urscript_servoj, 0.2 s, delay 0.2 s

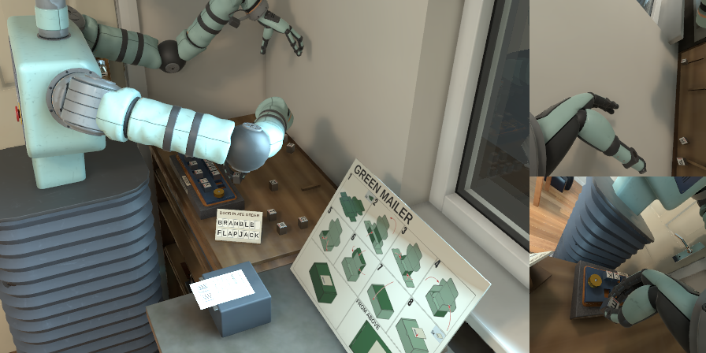R joints 69 47 -76 93 139 -86 -64, 395 -104 99, 1 0 -100, -75 66 -1, 14, tips 13 26 104, 21 52 106, 6 53 105. L joints 66 15 -11 90 69 -123 40, 598 75 335, 18 13 -98, -81 58 -7, 81, tips 12 10 103, 20 -89 104, 5 -89 105. Torso joints 276. Base. Camera -42 -1314 933, 33 77 -55, 92 -39 0
servoj([1.2111, 0.8252, -1.3256, 1.6232, 2.4243, -1.4926, -1.1168]) # right
rq_move(211) # right
set_thumb([0.013, 0.026, 0.104]) # right
set_index([0.021, 0.052, 0.106]) # right
set_middle([0.006, 0.053, 0.105]) # right
servoj([1.1556, 0.2561, -0.1965, 1.5681, 1.1990, -2.1432, 0.6945]) # left
rq_move(0) # left
set_thumb([0.012, 0.010, 0.103]) # left
set_index([0.020, -0.089, 0.104]) # left
set_middle([0.005, -0.089, 0.105]) # left
set_torso([0.276])
set_base([0.000, 0.000, 0.0000])

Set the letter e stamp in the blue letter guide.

servoj([1.3351, 0.6058, -1.4132, 1.5527, 2.5518, -1.8144, -1.2906]) # right
rq_move(255) # right
set_thumb([0.015, 0.042, 0.099]) # right
set_index([0.019, 0.042, 0.103]) # right
set_middle([0.005, 0.046, 0.102]) # right
servoj([1.1561, 0.2562, -0.1960, 1.5696, 1.2007, -2.1451, 0.6961]) # left
set_thumb([0.012, 0.010, 0.104]) # left
set_middle([0.005, -0.090, 0.105]) # left
set_base([0.000, 0.000, 0.0004])
